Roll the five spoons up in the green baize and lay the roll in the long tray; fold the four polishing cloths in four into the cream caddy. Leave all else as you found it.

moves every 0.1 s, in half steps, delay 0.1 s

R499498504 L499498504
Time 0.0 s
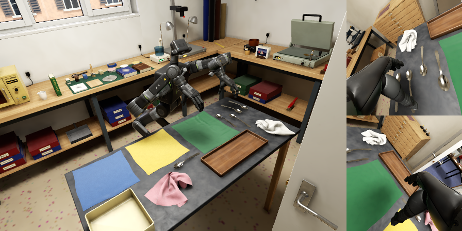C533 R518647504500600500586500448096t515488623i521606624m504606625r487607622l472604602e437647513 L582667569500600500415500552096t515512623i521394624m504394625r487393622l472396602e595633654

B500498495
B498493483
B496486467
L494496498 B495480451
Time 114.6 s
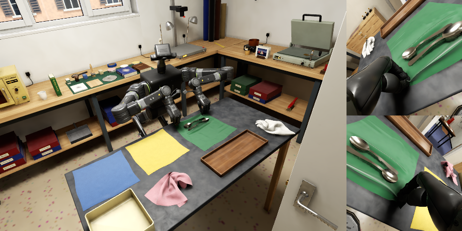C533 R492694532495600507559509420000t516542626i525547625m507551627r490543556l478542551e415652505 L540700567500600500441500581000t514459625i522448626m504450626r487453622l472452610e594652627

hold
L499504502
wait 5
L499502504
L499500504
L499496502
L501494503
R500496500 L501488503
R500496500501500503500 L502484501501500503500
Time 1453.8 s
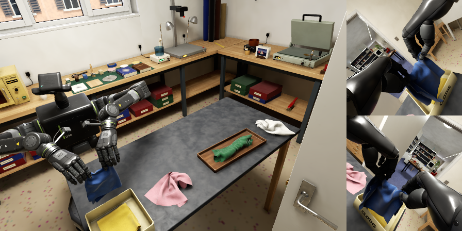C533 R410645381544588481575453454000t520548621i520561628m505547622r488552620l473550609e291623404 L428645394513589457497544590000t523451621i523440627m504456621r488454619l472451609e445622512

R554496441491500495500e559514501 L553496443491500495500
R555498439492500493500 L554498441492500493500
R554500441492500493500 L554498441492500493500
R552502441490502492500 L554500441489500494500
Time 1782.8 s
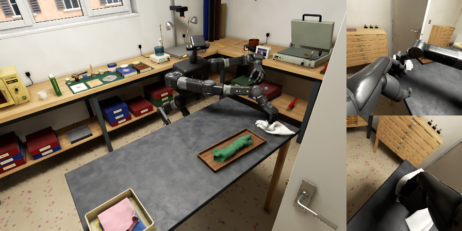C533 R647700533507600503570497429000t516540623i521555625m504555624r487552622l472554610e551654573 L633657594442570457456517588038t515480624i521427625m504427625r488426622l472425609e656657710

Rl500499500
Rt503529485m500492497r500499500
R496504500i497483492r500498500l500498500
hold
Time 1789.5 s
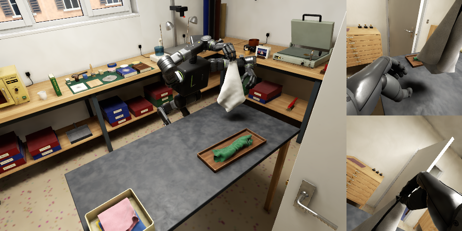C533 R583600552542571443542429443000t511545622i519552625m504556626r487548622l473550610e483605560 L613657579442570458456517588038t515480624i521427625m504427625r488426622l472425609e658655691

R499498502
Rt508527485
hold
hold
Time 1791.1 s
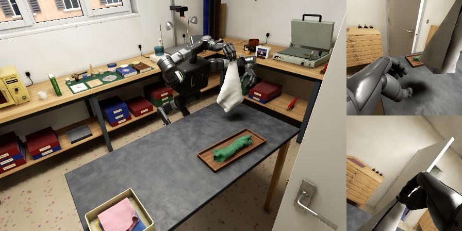C533 R584600552542571443542429443000t511545622i519552625m505556626r487548622l473550610e484604560 L613657579442570457456517588038t515480624i521427625m504427625r488426622l472425609e658655691

hold
hold
hold
hold
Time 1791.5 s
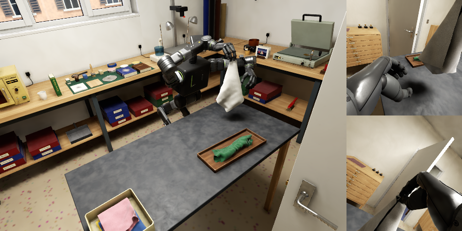C533 R584600552542571443542429443000t511545622i519552625m505556626r487548622l473550610e484604560 L613657579442570457456517588038t515480624i521427625m504427625r488426622l472425609e658655691

hold
hold
hold
hold
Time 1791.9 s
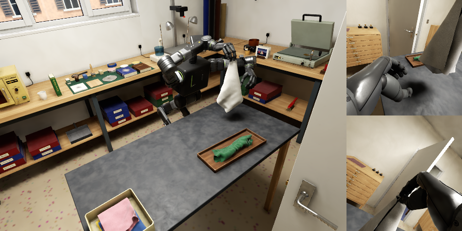C533 R584600552542571443542429443000t511545622i519552625m505556626r487548622l473550610e484604560 L613657579442570457456517588038t515480624i521427625m504427625r488426622l472425609e658655691

hold
hold
hold
hold
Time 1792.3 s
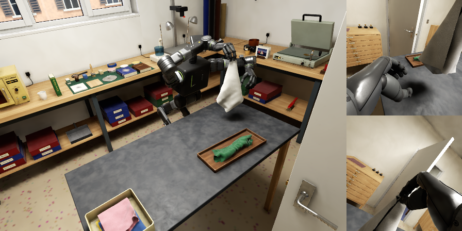C533 R584600552542571443542429443000t511545622i519552625m505556626r487548622l473550610e484604560 L613657579442570457456517588038t515480624i521427625m504427625r488426622l472425609e658655691

hold
hold
hold
B500498500
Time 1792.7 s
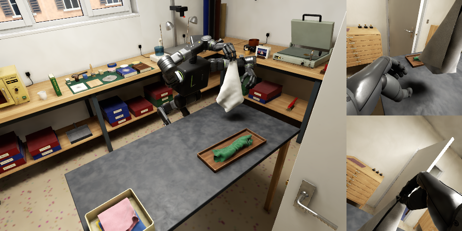C533 R584600552542571443542429443000t511545622i519552625m505556626r487548622l473550610e484604560 L613657579442570457456517588038t515480624i521427625m504427625r488426622l472425609e658655691

B500492500
B500486500
B500479500
B500473500
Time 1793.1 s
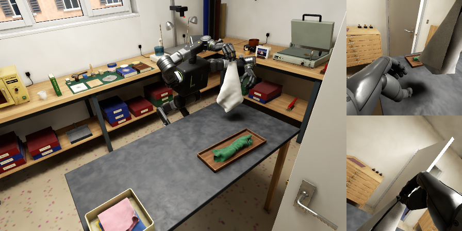C533 R582599551542571443542429443000t511545622i519552625m505556626r487548622l473550610e481605558 L611657578442569457456517588038t515480624i521427625m504427625r488426622l472425609e656655689

B500467500
B500461500
B500456500
B500451500
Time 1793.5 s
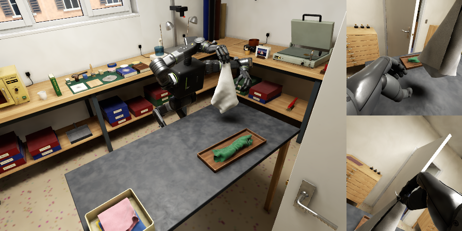C533 R570600542542571443542429443000t511545622i519552625m505556626r487548622l473550610e470605550 L599657570442570457456517588038t515480624i521427625m504427625r488426622l472425609e644655680

B500446500
B500442500
B500439500
B500435500
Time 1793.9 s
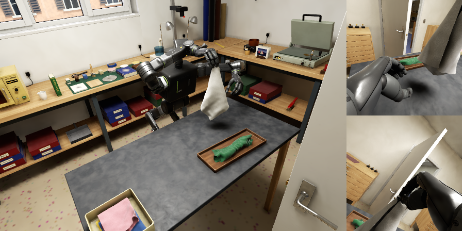C533 R552600529542571443542429443000t511545622i519552625m505556626r487548622l473550610e451605537 L581657556442570457456517588038t515480624i521427625m504427625r488426622l472425609e626655667

B500432500
B500430500
B500429500
B500428500
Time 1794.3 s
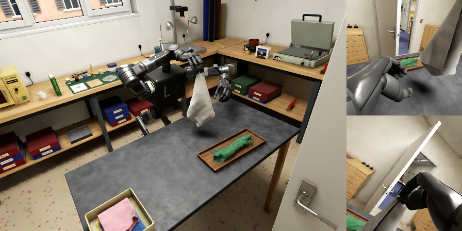C533 R528600511542571443542429443000t511545622i519552625m505556626r487548622l473550610e428605519 L557657539442570457456517588038t515480624i521427625m504427625r488426622l472425609e602655650

B500426500
B500426500
B499427500
B499429500
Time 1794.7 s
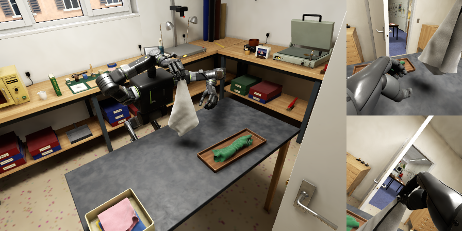C533 R503600493542571443542429443000t511545622i519552625m505556626r487548622l473550610e402604500 L532657520442570457456517588038t515480624i521427625m504427625r488426622l472425609e577655631

B500431500
B500433500
B500436500
B500439500
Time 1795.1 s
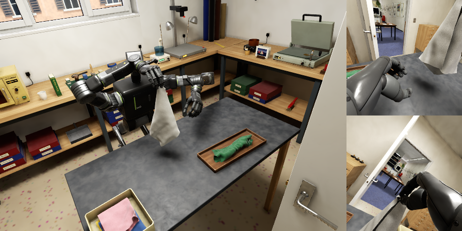C533 R478599474542571443542429443000t511545622i519552625m505556626r487548622l473550610e378604483 L507657502442570457456517588038t515480624i521427625m504427625r488426622l472425609e552655613

B500443500
B500447500
B500453500
B500457500
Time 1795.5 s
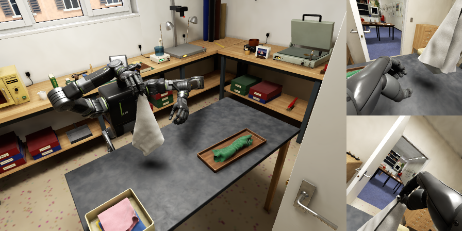C533 R457600459542571443542429443000t511545622i519552625m505556626r487548622l473550610e358605468 L486657487442570458456517588038t515480624i521427625m504427625r488426622l472425609e532655598

B500463500
B500468501
B500475500
B500480500
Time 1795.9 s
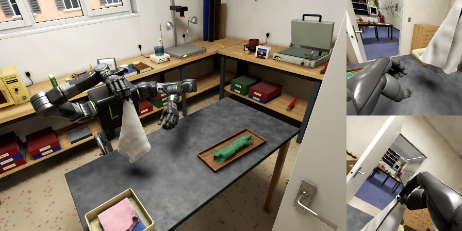C533 R444600449542571443542429443000t511545622i519552625m505556626r487548622l473550610e344605458 L473657477442570458456517588038t515480624i521427625m504427625r488426622l472425609e519655588

B500487500
B500493500
hold
hold
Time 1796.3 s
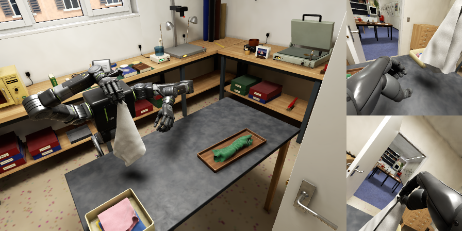C533 R439600446542571443542429443000t511545622i519552625m505556626r487548622l473550610e339605454 L468657473442570458456517588038t515480624i521427625m504427625r488426622l472425609e514655585

hold
hold
hold
hold
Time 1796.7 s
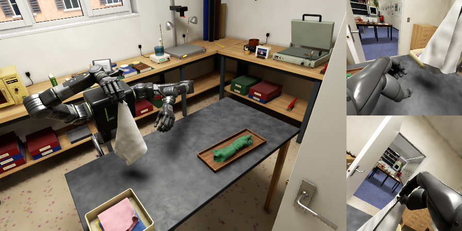C533 R440600446542571443542429443000t511545622i519552625m505556626r487548622l473550610e339604454 L469657473442570457456517588038t515480624i521427625m504427625r488426622l472425609e514655585

hold
hold
hold
hold
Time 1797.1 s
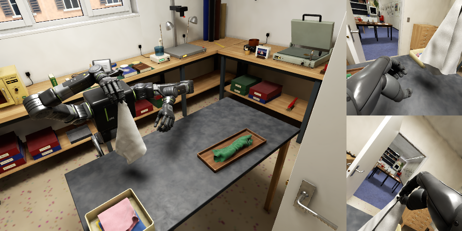C533 R439600446542571443542429443000t511545622i519552625m505556626r487548622l473550610e339604454 L469657473442570457456517588038t515480624i521427625m504427625r488426622l472425609e514655585

hold
hold
hold
hold
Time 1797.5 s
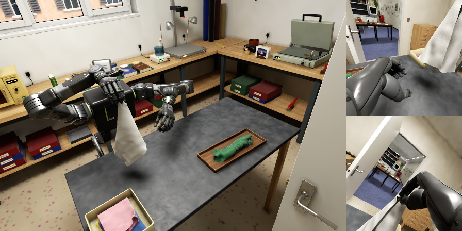C533 R439600446542571443542429443000t511545622i519552625m505556626r487548622l473550610e339604454 L469657473442570457456517588038t515480624i521427625m504427625r488426622l472425609e514655585

hold
hold
hold
hold
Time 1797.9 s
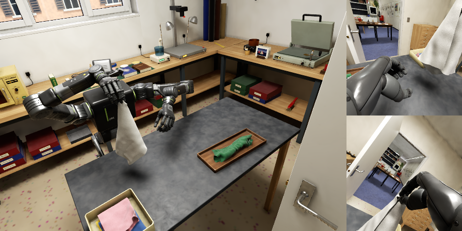C533 R439600446542571443542429443000t511545622i519552625m505556626r487548622l473550610e339604454 L469657473442570457456517588038t515480624i521427625m504427625r488426622l472425609e514655585

hold
hold
hold
hold
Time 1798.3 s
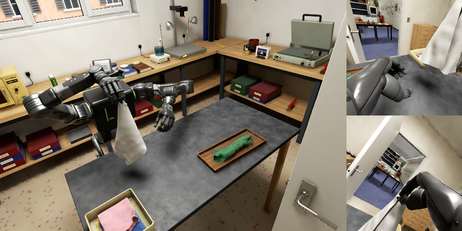C533 R439600446542571443542429443000t511545622i519552625m505556626r487548622l473550610e339604454 L469657473442570457456517588038t515480624i521427625m504427625r488426622l472425609e514655585

hold
hold
hold
hold
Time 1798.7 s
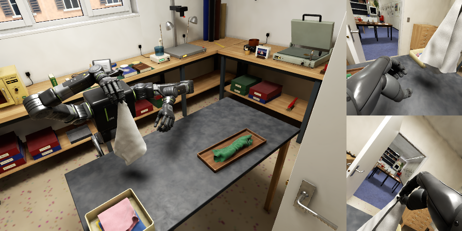C533 R439600446542571443542429443000t511545622i519552625m505556626r487548622l473550610e339604454 L469657473442570457456517588038t515480624i521427625m504427625r488426622l472425609e514655585

hold
hold
hold
hold
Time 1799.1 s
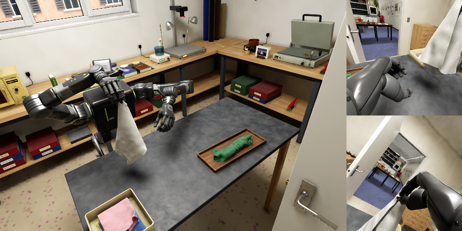C533 R439600446542571443542429443000t511545622i519552625m505556626r487548622l473550610e339604454 L469657473442570457456517588038t515480624i521427625m504427625r488426622l472425609e514655585

hold
hold
hold
hold
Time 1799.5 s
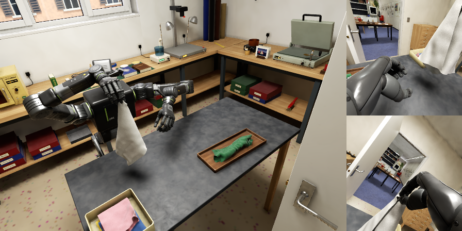C533 R439600446542571443542429443000t511545622i519552625m505556626r487548622l473550610e339604454 L469657473442570457456517588038t515480624i521427625m504427625r488426622l472425609e514655585

hold
hold
hold
hold
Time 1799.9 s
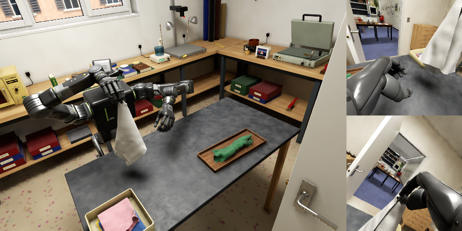C533 R439600446542571443542429443000t511545622i519552625m505556626r487548622l473550610e339604454 L469657473442570457456517588038t515480624i521427625m504427625r488426622l472425609e514655585

hold
hold
hold
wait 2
R497498501503500499500
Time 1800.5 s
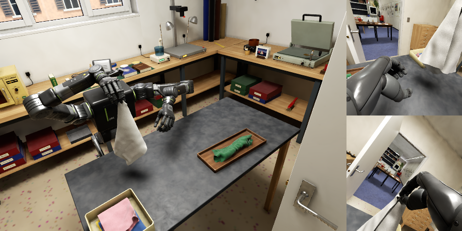C533 R439600446542571443542429443000t511545622i519552625m505556626r487548622l473550610e339604454 L469657473442570457456517588038t515480624i521427625m504427625r488426622l472425609e514655585

R497498501504502500500
R500496500507504498500
R500496500510506497500
R500496500513506494500
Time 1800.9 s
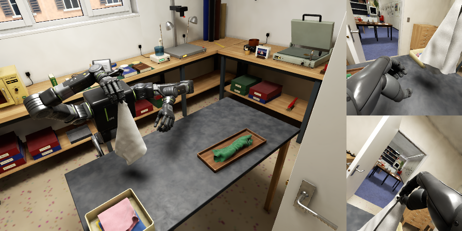C533 R440599446542572445541431440000t511545622i519552625m505556626r487548622l473550610e340604454 L469657473442570457456517588038t515480624i521427625m504427625r488426622l472425609e514655585

R500496500515508493500
R500496500517508494500
R500496500517510494500
R500496500516510491500
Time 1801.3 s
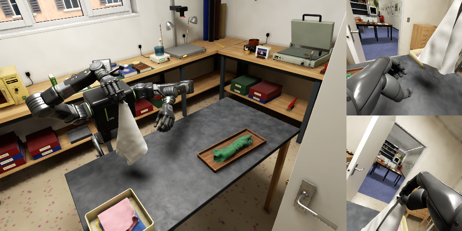C533 R440599446542576451535437431000t511545622i519552625m505556626r487548622l473550610e342604455 L469657473442570457456517588038t515480624i521427625m504427625r488426622l472425609e514655585

R500496500516510491500
R500496500517510489500m500487494
R500496500515510489500
R499496502515510489500
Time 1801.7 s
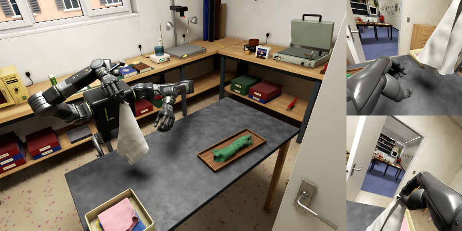C533 R441599446544579457524444421000t511545622i519552625m503556626r487548622l473550610e346603455 L469657473442570457456517588038t515480624i521427625m504427625r488426622l472425609e514655585

R499496502515510489500
R500496500516510487500
R500498500514512486500e507496505
R500498500514512486500
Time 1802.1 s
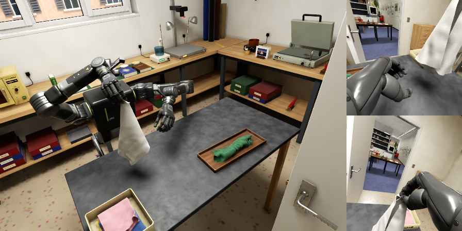C533 R442599446548579462516450415000t511545622i519552625m503556626r487548622l473550610e347603455 L469657473442570457456517588038t515480624i521427625m504427625r488426622l472425609e514655585

R499498502514512486500l500499500
R499496502512512485500
R500498500513514483500
R498498499511514483500
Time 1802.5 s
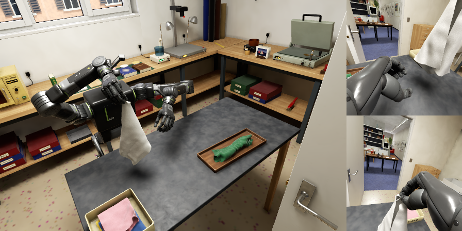C533 R442599446552577464503456410000t511545622i519552625m503556627r487548622l473549610e349603456 L469657473442570457456517588038t515480624i521427625m504427625r488426622l472425609e514655585

R499498502511512483500
R499498502510512485500
R499498502508510486500
R497498501506508489500
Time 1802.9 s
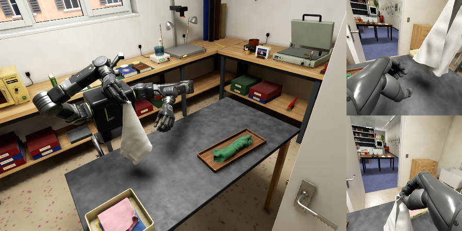C533 R443599446558573465490464407000t511545622i519552625m503556627r487548622l473549610e351603456 L469657473442570457456517588038t515480624i521427625m504427625r488426622l472425609e514655585

R497498501503506493500
hold
Rr500499500
hold
